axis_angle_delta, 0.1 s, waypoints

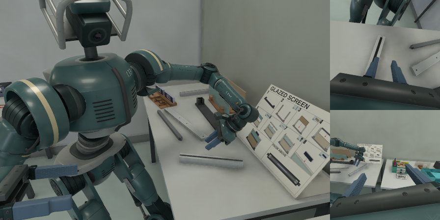R 302 -291 336, 60 79 -14, 79 -55 25, 110. L 303 297 81, -63 -24 -74, -46 88 11, 35. Base. Camera 619 -418 608, -54 72 -43, 81 58 -5

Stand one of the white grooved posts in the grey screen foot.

right position: 0.0 0.0 0.1
left position: 2.6 -2.2 -0.6; rotation: -0.87 -0.06 -0.49 7.8; gripper: 5.6
base: 0.0 0.0 0.0
